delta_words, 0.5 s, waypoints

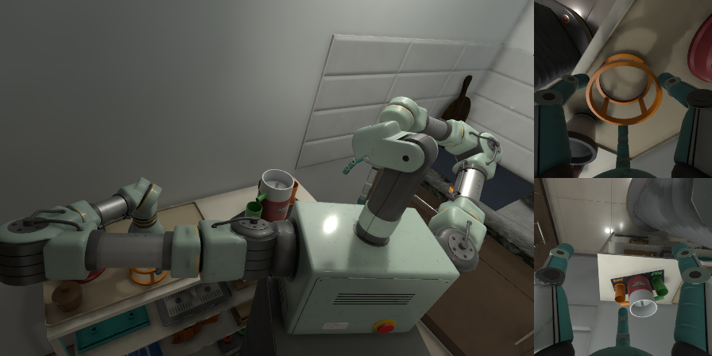R 397 525 723, 0 100 0, -100 0 -9, 142, tips 0 -82 147, 71 41 147, -71 41 147. L -218 779 574, 0 100 0, -98 0 -20, 105, tips 0 62 147, 52 -30 147, -52 -30 147. Base. Camera 1672, 10 60 79, 99 -17 0

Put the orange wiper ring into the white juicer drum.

R right 0 tipaway 0 L right 3 up 36 away 4 tipaway 0 close 17t500487501i483510500m516509500 B500500500
